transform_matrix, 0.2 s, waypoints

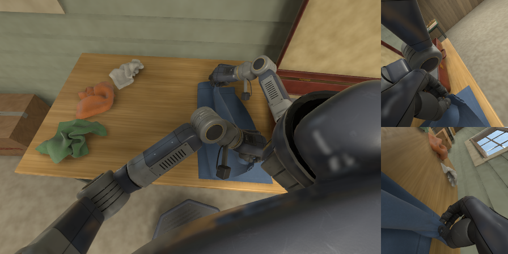R 532 -412 892, 38 -11 -92, 63 75 17, 0, tips 17 45 121, 21 59 125, 4 57 124, -13 53 122, -27 55 109. L 166 -290 964, -10 -16 -98, 49 85 -19, 0, tips 17 -46 121, 19 -60 127, 4 -52 124, -13 -50 122, -27 -52 109. Base. Head -29 60. Camera 91 -35 1499, 43 -24 -87, -48 -88 0
right matrix: -0.674 0.634 0.379 0.532 0.647 0.754 -0.112 -0.412 -0.357 0.169 -0.919 0.892; gripper: 0.000; thumb: 0.017 0.045 0.121; index: 0.021 0.059 0.125; middle: 0.004 0.057 0.124; ring: -0.013 0.053 0.122; little: -0.027 0.055 0.109
left matrix: -0.866 0.490 -0.096 0.166 0.500 0.851 -0.161 -0.290 0.003 -0.188 -0.982 0.964; gripper: 0.000; thumb: 0.017 -0.046 0.121; index: 0.019 -0.060 0.127; middle: 0.004 -0.052 0.124; ring: -0.013 -0.050 0.122; little: -0.027 -0.052 0.109
base: 0.000 0.000 0.000
head: -0.497 1.051

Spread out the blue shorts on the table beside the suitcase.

right matrix: -0.682 0.614 0.398 0.522 0.628 0.770 -0.111 -0.427 -0.374 0.174 -0.911 0.875; thumb: 0.018 0.064 0.112; index: 0.020 0.043 0.119; middle: 0.004 0.051 0.122; ring: -0.013 0.054 0.122; little: -0.028 0.056 0.109
left matrix: -0.861 0.502 -0.074 0.145 0.508 0.851 -0.133 -0.322 -0.004 -0.152 -0.988 0.928; thumb: 0.019 -0.065 0.112; index: 0.020 -0.040 0.118; middle: 0.004 -0.048 0.122; ring: -0.013 -0.051 0.122
head: -0.496 1.052
